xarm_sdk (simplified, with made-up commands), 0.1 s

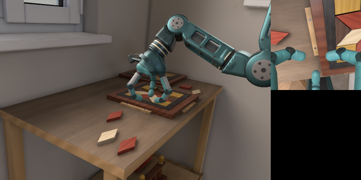R 327 199 46, 1 -1 -100, -18 -98 1, 47, tips 0 -32 136, 27 16 136, -27 16 136. Base. Camera -275 598 308, 83 -47 -30, -47 -88 8
arm.set_servo_cartesian([327.4, 198.6, 46.0, 179.4, -0.8, -10.3])
arm.set_gripper_position(270)
arm.move_thumb(0.0, -32.1, 135.9)
arm.move_index(27.4, 15.8, 136.4)
arm.move_middle(-27.3, 15.8, 136.2)
base.move(0.0, 0.0, 0.0)

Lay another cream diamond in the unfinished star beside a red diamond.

arm.set_servo_cartesian([298.6, 246.8, 45.9, 180.0, -0.4, 10.7])
arm.set_gripper_position(271)
arm.move_thumb(0.0, -32.2, 135.9)
arm.move_index(27.3, 15.6, 136.3)
arm.move_middle(-26.7, 15.0, 136.2)
